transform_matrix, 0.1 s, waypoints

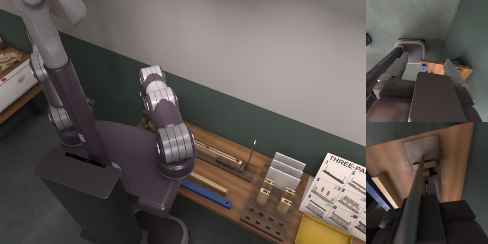R 447 95 75, 1 1 -100, 99 -17 1, 7. L 270 374 203, -1 -1 -100, 99 -17 -1, 94. Base. Camera -400 -393 1276, 58 22 -78, 34 -94 -2
right matrix: 0.166 0.986 0.010 0.447 0.986 -0.166 0.006 0.095 0.007 0.009 -1.000 0.075; gripper: 0.007
left matrix: 0.166 0.986 -0.008 0.270 0.986 -0.166 -0.008 0.374 -0.009 -0.007 -1.000 0.203; gripper: 0.094
base: 0.000 0.000 0.000

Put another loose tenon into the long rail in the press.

right matrix: 0.166 0.986 0.010 0.447 0.986 -0.166 0.006 0.096 0.008 0.009 -1.000 0.074; gripper: 0.021
left matrix: 0.171 0.985 -0.008 0.271 0.985 -0.171 -0.008 0.374 -0.009 -0.006 -1.000 0.203
base: 0.000 0.001 0.000
